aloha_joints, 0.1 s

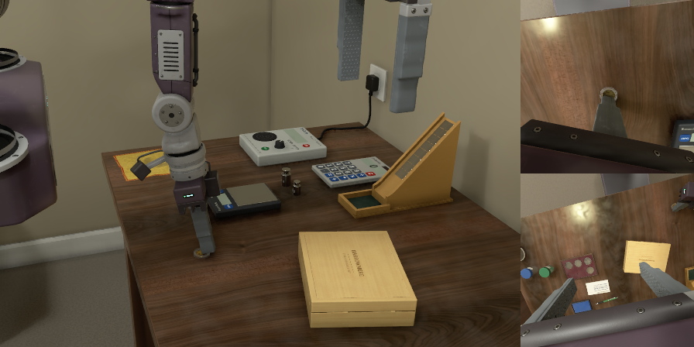R joints 11 35 62 0 83 -11, 497 -276 408, 0 0 -100, 0 100 0, 110. L joints -18 68 114 0 -12 0, 391 77 20, 17 -6 -98, 32 95 0, 0. Torso joints 738. Camera 165 -847 599, 30 86 -42, 94 -33 1
[-0.321, 1.191, 1.985, -0.001, -0.213, -0.001, 0.00, 0.199, 0.613, 1.087, 0.000, 1.442, -0.198, 1.00, 0.738]

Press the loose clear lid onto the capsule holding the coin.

[-0.320, 1.221, 1.963, -0.004, -0.218, 0.002, 0.00, 0.198, 0.619, 1.076, 0.000, 1.448, -0.197, 1.00, 0.737]
